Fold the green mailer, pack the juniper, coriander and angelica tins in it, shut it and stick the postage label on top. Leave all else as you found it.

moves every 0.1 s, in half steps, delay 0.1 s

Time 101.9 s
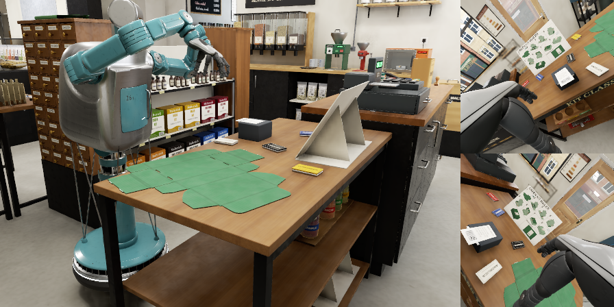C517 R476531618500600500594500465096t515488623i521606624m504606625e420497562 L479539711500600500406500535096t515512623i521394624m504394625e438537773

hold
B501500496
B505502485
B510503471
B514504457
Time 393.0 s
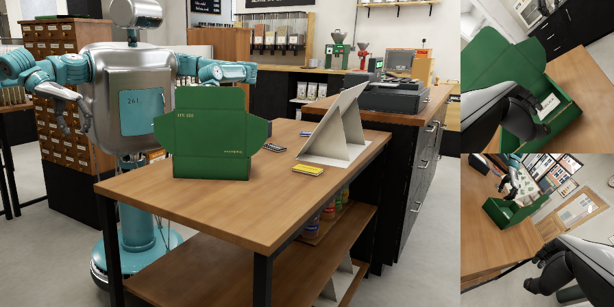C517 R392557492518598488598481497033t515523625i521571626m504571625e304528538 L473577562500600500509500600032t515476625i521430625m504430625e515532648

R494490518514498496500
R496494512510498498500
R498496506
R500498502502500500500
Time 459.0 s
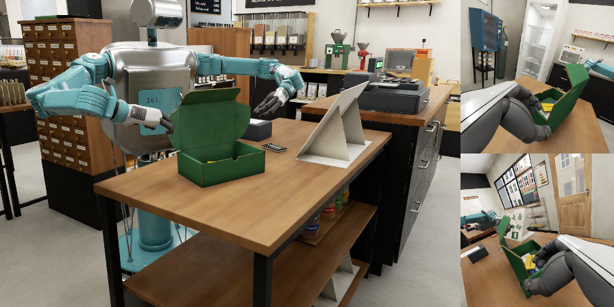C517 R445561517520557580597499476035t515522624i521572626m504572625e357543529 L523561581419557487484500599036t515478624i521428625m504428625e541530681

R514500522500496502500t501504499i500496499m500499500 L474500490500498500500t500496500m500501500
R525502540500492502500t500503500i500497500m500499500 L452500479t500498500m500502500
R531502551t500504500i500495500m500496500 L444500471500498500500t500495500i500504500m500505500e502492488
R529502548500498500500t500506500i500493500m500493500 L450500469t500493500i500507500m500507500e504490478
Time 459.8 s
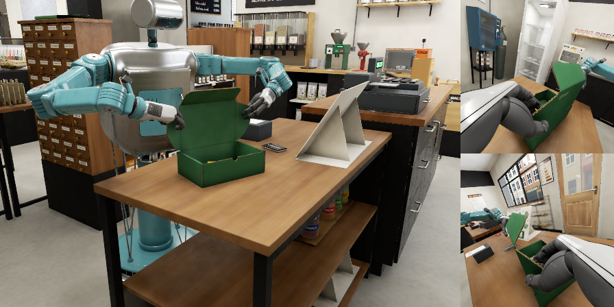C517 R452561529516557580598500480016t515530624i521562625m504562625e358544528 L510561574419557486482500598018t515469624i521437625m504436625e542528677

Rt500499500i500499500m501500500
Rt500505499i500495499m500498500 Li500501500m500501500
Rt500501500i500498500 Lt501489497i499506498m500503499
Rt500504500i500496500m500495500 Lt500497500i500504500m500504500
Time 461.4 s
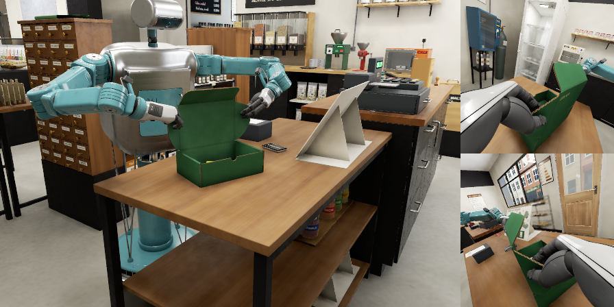C517 R453562530517557580598501479000t517539624i523552625m505551624e358544528 L509561574419557485482500598000t516459623i520445624m505447625e542528676

hold
R500500500500498500500 L500500500500504500500
R502500498500492500500 L502500496500516500500
R502500498500486500500 L502502494500530500500
R502500498500482500500 L502502492500538500500
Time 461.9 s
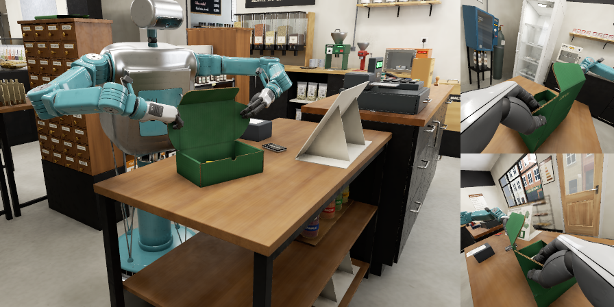C517 R453562530515557581598500482000t516539624i522552625m505551624e359544528 L509561574419557489486500599000t516459623i520445624m504447624e542529675

R502498498500480500500 L502500492500540500500
R502498498500480500500 L502500492500540500500e491518430
R502498498500482500500 L502500492502538500500e487522426
R502500498500482500500 L502500492502536500500e483522424
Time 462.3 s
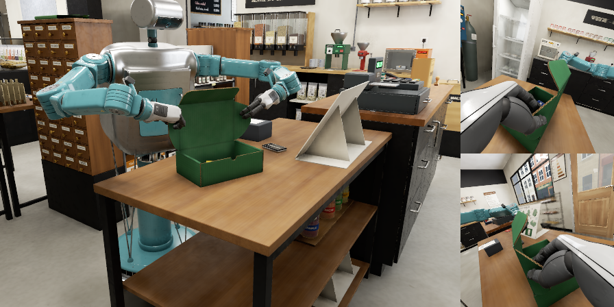C517 R453562530504557582600500495000t517539624i522553625m505551624e366544528 L509561572418557511513501599000t516459623i520445624m504447624e541532662

R500500498500482500500 L504500490500536498500e477516424
R500500500500484500500 L504500490500532498500e477506426
R498500498498488500500 L504502488502528500500e471508430
R500498496498490502500 L504500486502520500500
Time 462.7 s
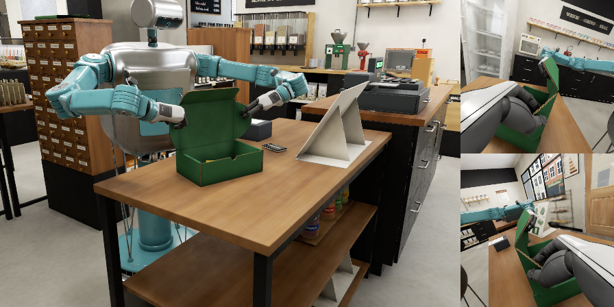C517 R453562530496557582600500505000t517539624i522553625m505551624e373543528 L509561571423557528534501594000t517459623i520444624m504447624e537536647

R502498494 L502500488502514498500
R508500496500496500500 L502500488t500479490
R510500498 L498502488
R512500504500498500500 L492502490
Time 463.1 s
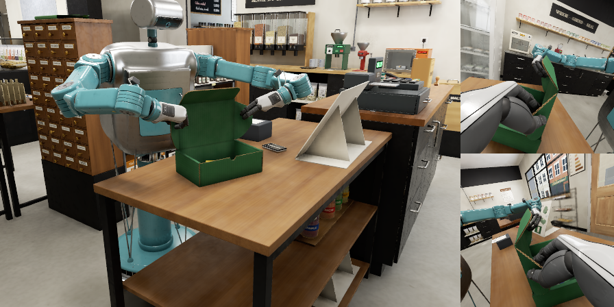C517 R454562530491557581599500510000t517539624i522553625m505550624e377542528 L510561568427557538546501589000t516459623i520445624m504447624e532536637

R512500512 L486500494
R510500518 L480500498
R508500524 L474500502
R508502526 L472502504
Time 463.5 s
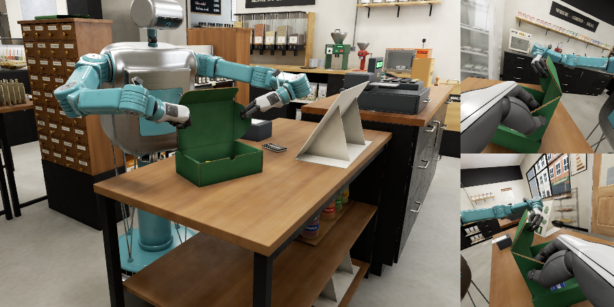C517 R456562531491557581599500511000t516539624i522551625m505551625e378542528 L508561567427557538546500589000t515460623i520447623m504448624e532536636

R506504528t503525488i497485492m500491495 L472504504t502477489i500510495
R504504526 L472506504
R504504524 L474504506
R504504520t505525489i496487494m500488494 L480504506t504478491i500509496m500512495
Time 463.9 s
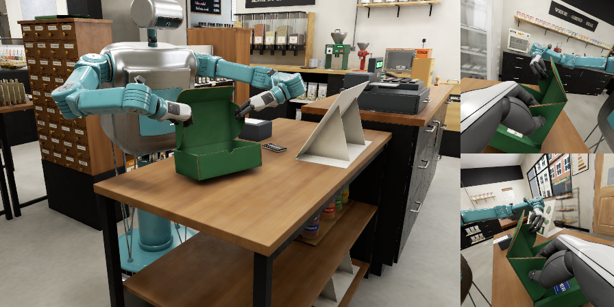C517 R456561536490558581599500512000t514539623i524549624m505554626e376544528 L503561568427557538546500589000t514459622i521448623m504446625e533537639

R504506514 L486506504
Lt505479491i499509496m501514493
Rt507526488
hold
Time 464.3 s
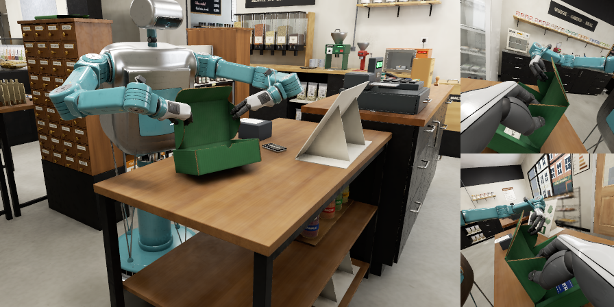C517 R456561538490558581599500512000t513538623i522548624m507553625e375544528 L501561569428557538547500588000t512460623i521449623m503445626e534537641

hold
R508502502504502502500t508527488m498489493 L498500496504500502500
R510498498506502506500 L500496492506500506500
R512500494510500508500 L502498488510500508500t507478490m500514492
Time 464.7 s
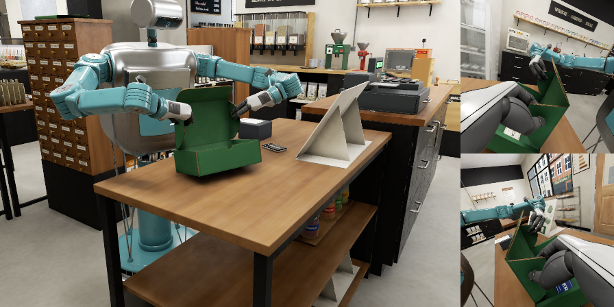C517 R457561538489557582599501512000t513538623i522548624m505553625e375544528 L501561569427556539547499588000t512459623i521448623m505445626e534537640

R512504492512500508500 L504500486512500508500
R512506492512502508500t510526488i498488494m502488493 L502504484512500508500
R512508492512502508500 L502506482512498508500
R512510492512502506500 L500510484512498506500
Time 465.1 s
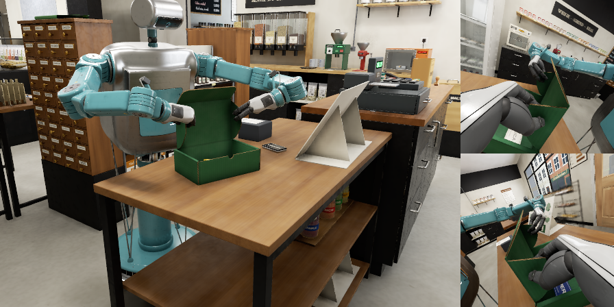C517 R458562536486550586599507512000t514538623i525548624m505553625e381544529 L503561567424549544548495588000t512460623i520449623m502445626e531538634

R512510494510500504500 L500510486510500504500
R510508498t509527488i493488493m498487493 L498510490506500502500t510477490i500507497
R510508502502502502500 L496510492
L494508496
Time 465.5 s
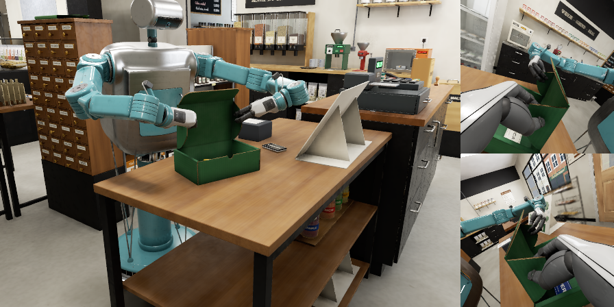C517 R459563534485545588599508513000t514538623i524548624m505553625e386544530 L504562565423544546548492587000t512460623i521449623m502445626e527538628

hold
Rt511527488i496488494
hold
hold
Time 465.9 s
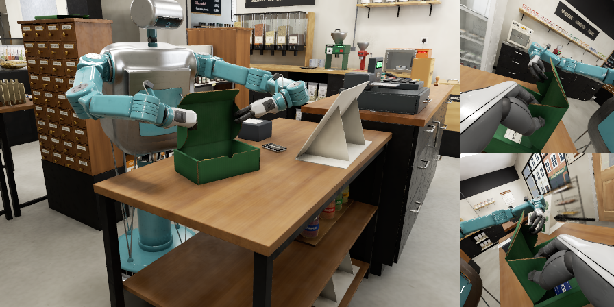C517 R460563534485544588599509513000t514538623i525547624m503553626e386544530 L504562565423544546548492587000t512460623i521449623m502445626e526538628

R506502500t506514495i495493496m501493496 L500504496t505488496i499503499m502508496
R508500498500504500500t499500500i498500500m500499500 L504502494t500499500i500500501m500501500
R512500498500506500500t500499500i500501500m500501500 L502502490500496500500t500501500i500499500m500499500
R514500500500506500500t500499500i501502500m500502500 L498504488500494500500t500501500i500499500m499498500
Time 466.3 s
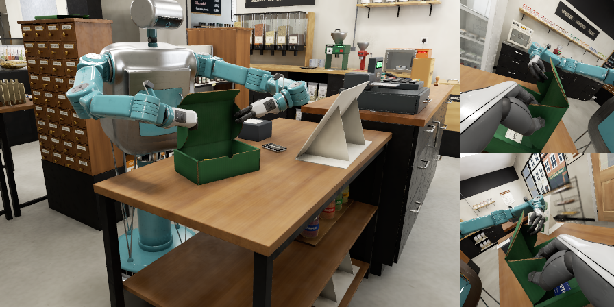C517 R460563534485544588599509512000t513536624i524548624m504554626e387543530 L504562564423544546548492587000t512461623i521448624m502444626e526538627

R516502500500506500500t501500499i501503500m500503499 L494504486502494498500t500501499i500497499m500498499
R516502498500506500500t501500499i501504500m500504500 L496502484502494498500t500501499i500497500m500497499
R516504496500510502500t502496499i500512501m500509500 L498502484500490498500t502507500i501489501m500490500
R514502492498514502500t503490500i499516502m500513500 L502502484500486498500t503512500i500484502m501487500
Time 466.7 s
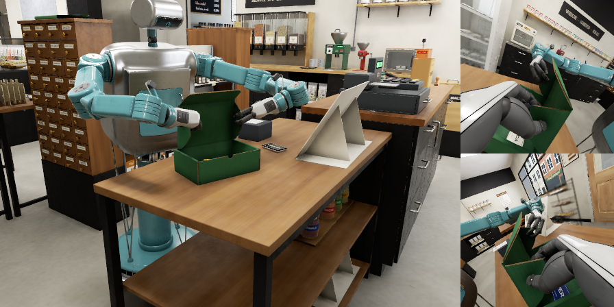C517 R463563533489544589599509508011t512529624i525552624m503558625e388544530 L504562561421544544544491589010t511468624i521445623m502441625e525538626

R508502486498518502500t504490500i498516502m500512500 L510502488502482498500t504512500m502490500
R500502478498522504500t503493500i498510501e462498493 L520502490502478496500t504509500
R492504472498528504500t503498499i497505500m501503500e448498489 L530502496502472496500i500497501
R485502466496532504500 L538502501502466496500t503500500
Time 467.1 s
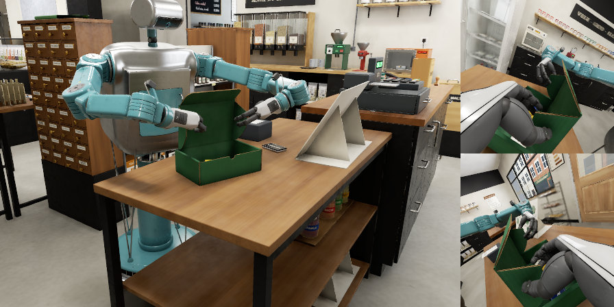C517 R465563530500545589599511494039t515516624i523569626m503571626e384544529 L506563559417545533532489594039t515483624i521431625m503429625e528538630

R477504464496536506500t501502500 L544502509504464494500t502498500i500499500m501500500
R471502462496538506500t500503500 L546502513504462494500t501496500
R465502461496538504500t499504501 L550502519504462494500t499495501
R461500463498538504500t498498501i500506500m500505500 L550500523504462496500t498501500i500495500m500495500
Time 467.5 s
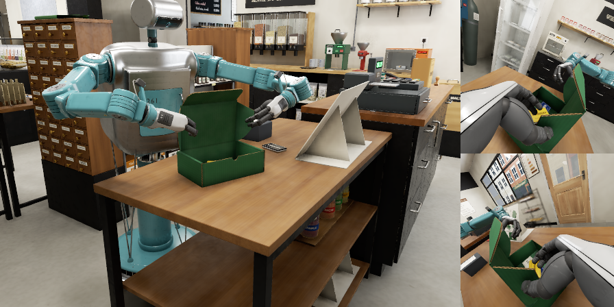C517 R461564522521548585594514468038t517518624i521570625m504571625e370543528 L515563560413548512506486599038t517482624i521429625m504429625e535538643

R458494473504536506500t499491500i500511500m500511500 L542494529506464502500t498508500i500489500m500489500
R458488483510534506500t499487500i500514500m500514500 L529490532510466508500t499512500i500486500m500486500
R458488491514534506500t500492500 L523486536512466510500
R458486493514534506500 L521486536512466510500
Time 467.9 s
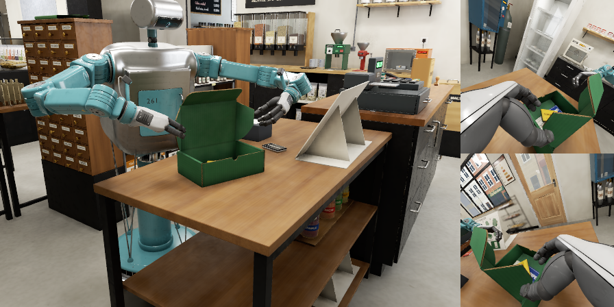C517 R454562517538547579584519448055t515511624i521581626m504581626e353542529 L522562564412547494484481597054t515487624i521419625m504419626e540537659

R458484495516532506500 L521486536512468510500
R460486497516532508500e438470519 L517486534512468512500
R468486503516530510500 L508486530514470512500
R478484514518528510500 L496486528516470512500
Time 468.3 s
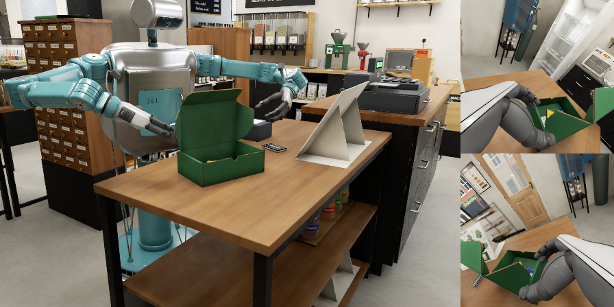C517 R445559516556541572566531431063t515507625i521586626m504586625e339538532 L527559571412540474461469587063t515492625i521414625m504414625e541534674

R486486524520528512500 L486486524520472512500
R490488528522528514500 L478486520522474514500
R492486530522526514500 L476484518522474516500
R492486530522526514500 L476484520522474514500
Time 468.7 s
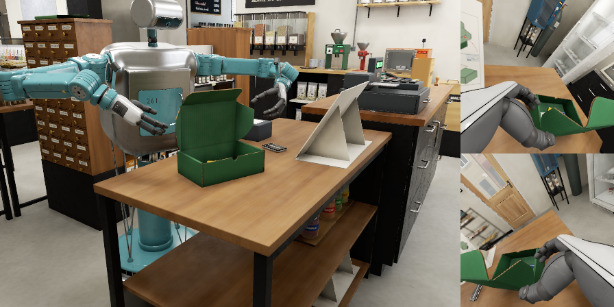C517 R442556520567537565547546425063t515507625i521586626m504586625e331532536 L524556576415537463449454572063t515492625i521414625m504414625e541530683

R491486532522526516500 L474486520522474514500
R493484532522526514500 L474486518522474514500
R493486532522526514500 L474484518522474516500
R493486532522526514500 L474484520522474516500
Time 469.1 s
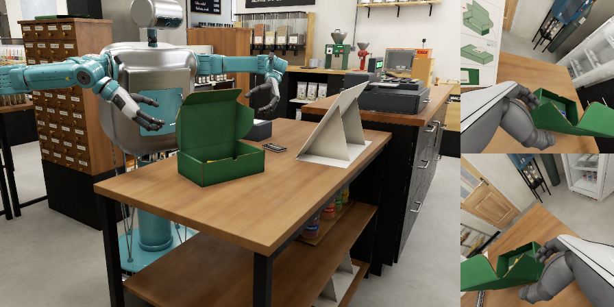C517 R441553527574535557528561426063t515507625i521586626m504586625e328529537 L519552579419535452442438553063t515492625i521414625m504414625e540526689

R491486532522526514500 L474486520522474514500e498482512
R494486530522524514500e504486498 L476486518520476512500e498480506
R496490518514514510500 L484490510514486508500
L494496504506494504500
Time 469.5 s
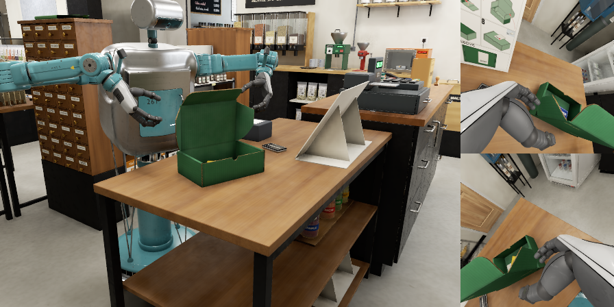C517 R440550533580535548508574433063t515507625i521586626m504586625e328527537 L514549583425535443441426533063t515492625i521414625m504414625e539522691

hold
R502502498500500500500
R500500500
hold
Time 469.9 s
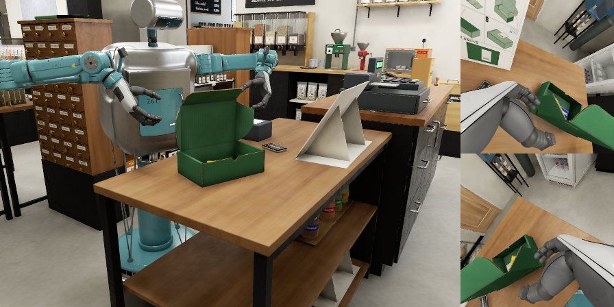C517 R440550533580535548507574433063t515507625i521586626m504586625e328526537 L513549583426535443441425531063t515492625i521414625m504414625e539522691

hold
hold
L498500498
hold
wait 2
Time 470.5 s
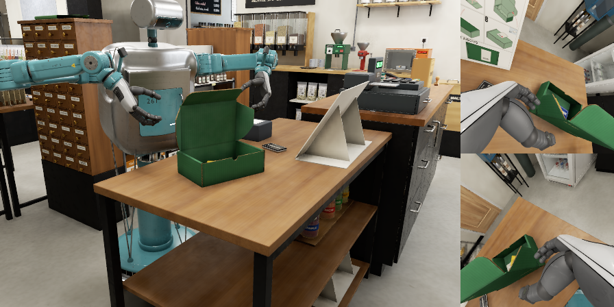C517 R440550533580535548507574433063t515507625i521586626m504586625e328526537 L513549583426535443441425531063t515492625i521414625m504414625e539522691

R500498500 L500498500
Re500506498 Le502508500
R500498500e502516496 L500498500e502516498
Re502522494 Le504524498
Re504526492 Le504526496
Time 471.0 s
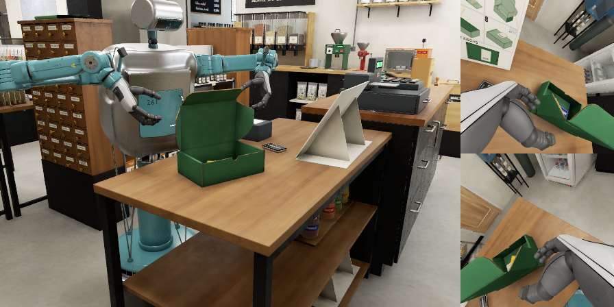C517 R440549533580535548507574433063t515507625i521586626m504586625e328527537 L513549583426535443441425531063t515492625i521414625m504414625e539523691

Re504528492 Le506528494
Re504524492 Le506526496
R500500500e504522492 L500500500e504524496
R500502500e504516494 L500502500e504516496
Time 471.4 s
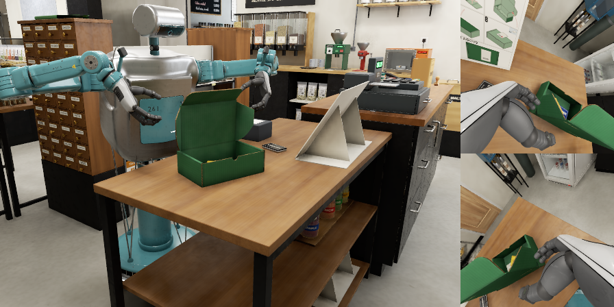C517 R440549533580535548507574433063t515507625i521586626m504586625e329532535 L513549583426535443441425531063t515492625i521414625m504414625e541529690

hold
hold
hold
hold
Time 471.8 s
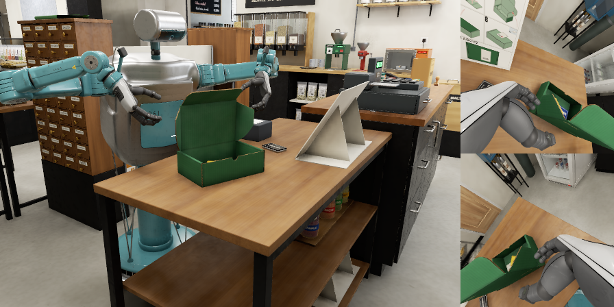C517 R440549533580535548507574433063t515507625i521586626m504586625e329534535 L513549583426535443441425531063t515492625i521414625m504414625e541531689

hold
R508500498502500500500 L498500492500500502500
R544500489506500502500 L493502458504500504500
R582502481510500504500 L485504422510500506500
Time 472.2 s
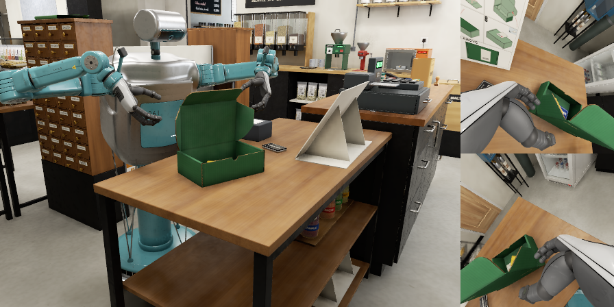C517 R440550533580535548507574433063t515507625i521586626m504586625e330534534 L513549583426535443441425531063t515492625i521414625m504414625e541531689

R586504485508500504500 L481506418508500506500
R566502497504500502500 L479502438
R546500507 L477500462
R538504509 L478504470
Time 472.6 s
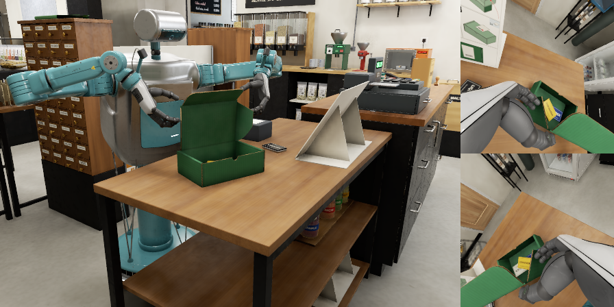C517 R455550530579535551506578438064t515507625i521586625m504586625e346534526 L509550568424534445444422528064t515492625i521414625m504414625e544528673

R528510508 L482510476
R520512508 L484510484500500500500
R512512506502500500500 L488510490502500500500
R510510500504500502500 L496512492504500502500
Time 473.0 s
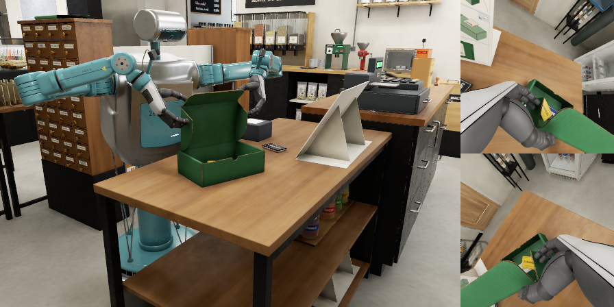C517 R461551532579535550505578438064t515507625i521586625m504586625e352535525 L506551563424534444444422528064t515492625i521414625m504414625e544528667

R510510490510500506500 L504512488508500506500
R514510484514500510500 L510510482514500510500
R518512476520500514500 L516510474520500514500
R520514472526500516500 L520514470526500518500
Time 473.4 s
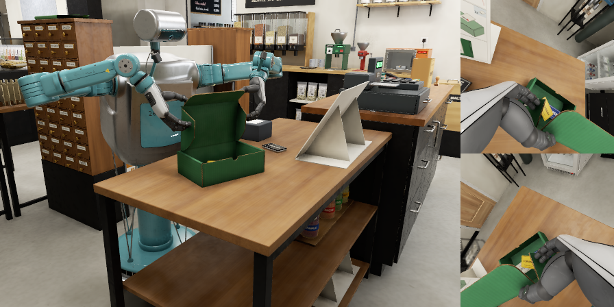C517 R463553531578535552502582442063t515507625i521586625m504586625e355535524 L506553561423535447447418523064t515493624i521414625m504414625e544528663

R522518470528500518500e548496493 L521518468528500520500e491496442
R522520470528500518500m499500500 L521522468528500518500e487494438
R520522470528500518500 L521522468526500518500m499499500
R520524472528500518500 L518526470526500518500
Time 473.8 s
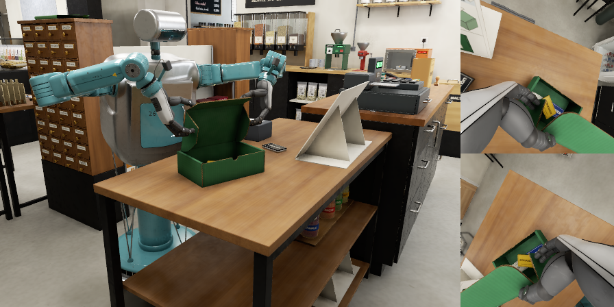C517 R468557525573534559491591459064t515507625i521586625m504587625e365534522 L510557555418534453458409506065t515494624i521414625m504414625e542528652

R520528474528500518500m500499500 L516530472528500518500t501498500
R518530474528500518500t500502500 L516530472528500518500
R516532476528500518500 L514532474528500518500t501497500
R516532478528500518500 L514534476528500518500m501500500
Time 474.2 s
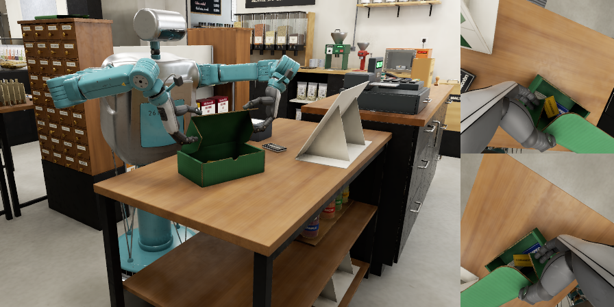C517 R471562519569531566478595478064t515506625i521586625m504586625e378536522 L514562549414531460471405488066t515494624i521414625m503413625e537530638

R516534480528500518500 L514536478530500518500t501496500
R514532482526500516500 L510534480528500518500
R508522490516500510500t500503500 L504522488
L500510496506498504500t500496500m500501501
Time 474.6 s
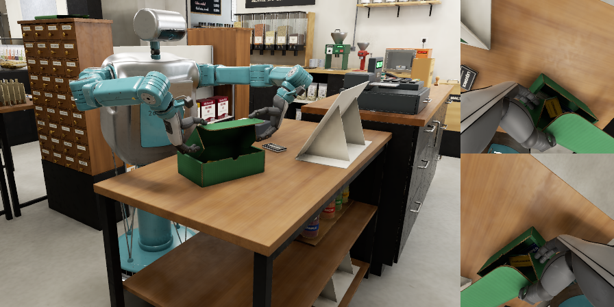C517 R474568515565526572466594497064t515507625i521586625m504586625e393538525 L517568545410526466484406469066t515494624i521414625m504413625e527533621

Lt500496500
hold
Rm501498501 Lt500495500m500502500
Rt499502499
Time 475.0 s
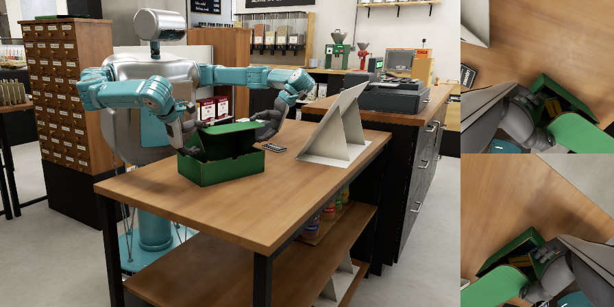C517 R474569515564525572464593499064t515508624i521586625m504587625e395538526 L517569545409526466486407467065t515493624i521414625m504413626e525534619

hold
hold
L500498500500502498500
Rm500498499 L500488508500502486500m500502499
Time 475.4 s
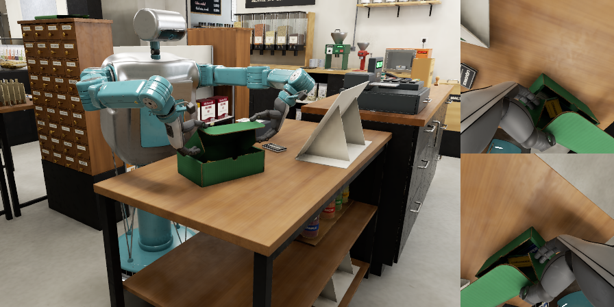C517 R474569515564526572464593499063t515508624i521586625m504586626e395538526 L517569545410526466486407467065t515493624i521414625m504413626e525534619

Rt500501501 L498480516496504472500m500503499
L498484522491504464500
L496494522487502466500m499500500
L496506520482504470500t500502500m500499500e533476559
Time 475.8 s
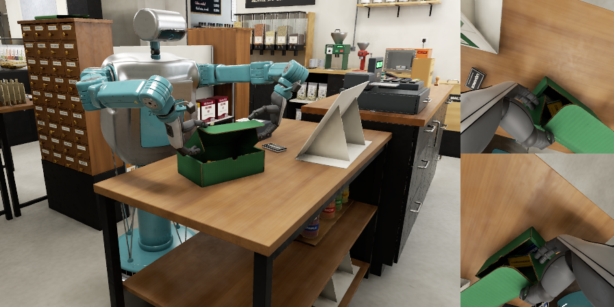C517 R474569515564526572464593499064t514507624i521586625m504586625e395538526 L517567547413537467473409469061t515490624i521413625m504415625e531529626

R498500498t502503500 L494514516480510472500t500503500m500498500
R478492486496504496500 L494516510480514476500t500503500
R458484475492508492500 L496512502480514476500t500498500i500503500m500503500
R448484489486512486500m500501500 L498502498480512474500t500497500i500502500m500501500
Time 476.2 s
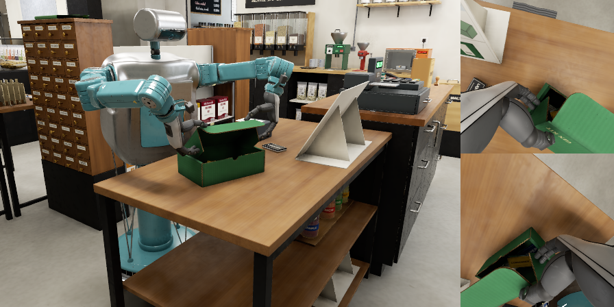C517 R473568514565526571465594498063t515507624i521586625m504585625e393538525 L516570551422552466450415484063t515491624i521414625m504414625e536526637

R448490513482514482500 L500492494478512472500t500491500i500505500m500502500
R448492529478516478500t500499500e362510494 L502488494478512470500t501484499i500508500m500503500
R447494535478518476500e366506506 L502488494478512470500t501484499i500509500m500504500
R449496539480518476500 L502490494478510470500t500503500i500499500m500501500
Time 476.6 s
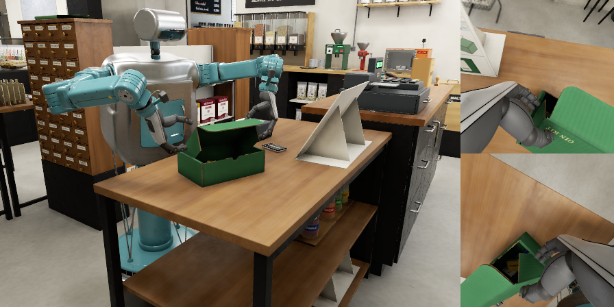C517 R463566514575525561476597489062t515509624i521586625m504586625e369540522 L516569550430562464433426502053t515486624i521420625m504417625e538524641

R449498545480516478500t500499500 L502490494478510470500t500510500
R449502557484512484500 L500488494478510470500t500512500i500495500
R449510571490506490500 L500488494479512468500t500507500e502484516
R457518583 L500490494479512468500
